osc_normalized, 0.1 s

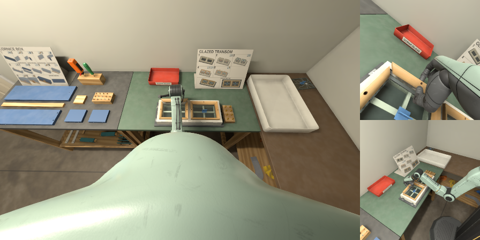R 655 37 77, -4 -1 -100, 100 -3 -4, 5, tips 22 37 129, 25 70 130, 8 54 76, -14 51 68. Base. Head 0 62. Camera 94 0 814, 47 0 -88, 0 -100 0

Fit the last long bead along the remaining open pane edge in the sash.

[-0.004, -0.001, -0.028, -0.002, 0.004, 0.002, 1.00, 0.000, 0.000, 0.000, 0.000, 0.000, 0.000, 0.000, 0.000, 0.000, 0.000, 0.000, 0.000, 0.000, 0.000, 0.000, 0.000, 0.000]
